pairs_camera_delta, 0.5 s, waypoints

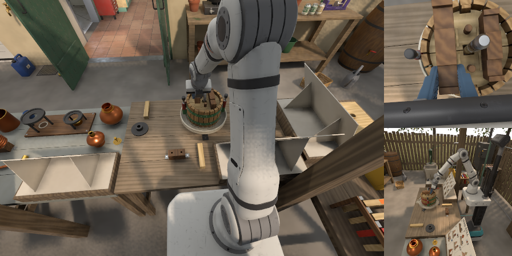R 26 -161 831, -2 26 97, 100 -5 4, 27. Base. Head -5 53. Camera 819, 0 -60 -80

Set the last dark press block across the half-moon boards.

position x=+7 y=+14 z=+20 rotation rx=+0.0 ry=-0.6 rz=-0.8 grip=-27 | base forward=+0 left=+0 turn_left=+0.0 | head pan=-0.1 tilt=+0.0
